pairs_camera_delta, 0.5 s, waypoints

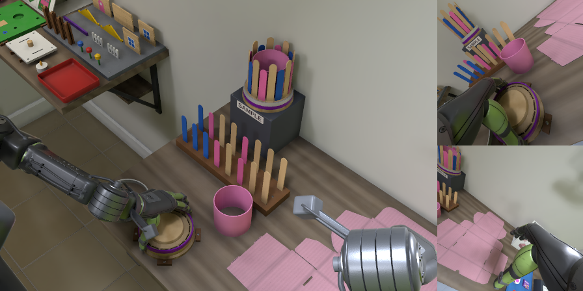R 220 184 669, 0 68 73, 71 -52 48, 96, tips 15 -12 123, 21 106 124, 4 106 125, -13 107 122, -28 104 102. L -124 195 1158, 6 68 73, -69 55 -46, 96, tips 15 23 117, 21 -117 119, 4 -116 120, -12 -112 119, -28 -106 101. Base. Camera 1015, 0 -68 -73

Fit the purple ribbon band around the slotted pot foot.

R: position x=+0 y=+0 z=+0 rotation rx=+0.0 ry=+0.1 rz=-0.1 | L: position x=+0 y=+7 z=+6 thumb thumb_x=-2 thumb_y=-10 thumb_z=+3 index index_x=-2 index_y=+13 index_z=+5 middle middle_x=+0 middle_y=+6 middle_z=+2 ring ring_x=+1 ring_y=+5 ring_z=+2 little little_x=+0 little_y=+0 little_z=-1 | base forward=+0 left=+0 turn_left=+0.0
